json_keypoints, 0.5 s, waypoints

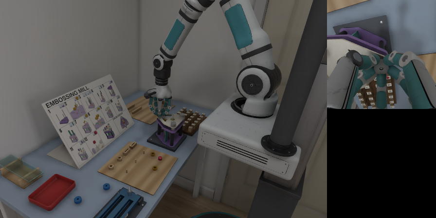R 477 -45 145, 0 0 -100, 50 -87 0, 20, tips 0 -18 147, 17 -5 146, 11 15 146, -11 15 146, -18 -6 146. Base. Camera -65 792 686, 47 -75 -46, -83 -55 5
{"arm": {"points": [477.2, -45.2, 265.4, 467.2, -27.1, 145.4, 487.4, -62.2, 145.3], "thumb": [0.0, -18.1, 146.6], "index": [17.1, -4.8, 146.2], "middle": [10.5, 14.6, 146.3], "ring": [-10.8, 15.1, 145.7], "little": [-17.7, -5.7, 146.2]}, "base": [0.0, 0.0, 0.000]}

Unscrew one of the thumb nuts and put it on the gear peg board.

{"arm": {"points": [477.0, -45.2, 265.7, 464.3, -45.2, 145.7, 489.8, -45.0, 145.7], "thumb": [0.0, -7.0, 141.0], "index": [3.1, -1.8, 139.2], "middle": [1.3, 2.3, 137.8], "ring": [-2.5, 3.8, 138.0], "little": [-3.4, -0.4, 138.3]}, "base": [-0.1, -0.1, 0.000]}
